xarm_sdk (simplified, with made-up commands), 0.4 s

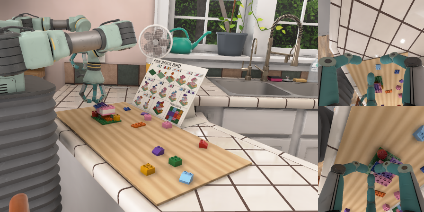R 442 69 95, -4 1 -100, 99 -9 -4, 18, tips 0 -16 133, 15 9 133, -15 9 133. L 549 370 194, 0 0 -100, 98 22 0, 47, tips 0 31 133, 27 -16 132, -27 -16 133. Base. Camera -137 -999 442, 65 70 -28, 74 -67 5
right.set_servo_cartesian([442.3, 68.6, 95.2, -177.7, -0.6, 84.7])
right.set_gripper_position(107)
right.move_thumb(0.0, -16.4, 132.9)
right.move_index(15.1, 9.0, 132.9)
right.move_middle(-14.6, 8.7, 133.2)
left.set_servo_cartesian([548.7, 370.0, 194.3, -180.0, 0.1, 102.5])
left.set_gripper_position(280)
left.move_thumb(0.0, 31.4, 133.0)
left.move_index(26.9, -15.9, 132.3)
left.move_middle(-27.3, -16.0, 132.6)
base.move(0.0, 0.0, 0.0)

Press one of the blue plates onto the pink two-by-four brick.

right.set_servo_cartesian([470.1, 65.0, 87.6, -177.6, -0.2, 84.7])
right.set_gripper_position(14)
right.move_thumb(0.0, -11.0, 128.8)
right.move_index(4.5, 2.6, 126.3)
right.move_middle(-3.7, 1.6, 126.7)
left.set_servo_cartesian([548.8, 370.1, 194.2, -180.0, 0.2, 102.5])
left.set_gripper_position(282)
left.move_thumb(0.0, 31.3, 133.0)
left.move_index(26.3, -15.4, 132.6)
left.move_middle(-27.2, -15.3, 132.8)
base.move(-0.1, 0.1, 0.0)
